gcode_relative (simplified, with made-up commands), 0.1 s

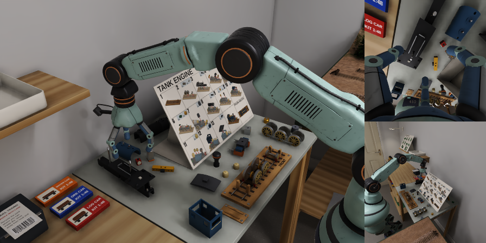R 618 -107 121, 0 0 -100, -46 -89 0, 98, tips 0 -57 146, 49 28 146, -49 28 146. Base. Camera 212 699 744, 24 -82 -52, -96 -26 -3

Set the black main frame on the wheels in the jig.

G91 G1 X0.0 Y0.0 Z0.0 A0.0 B0.0 C0.0 S98.7
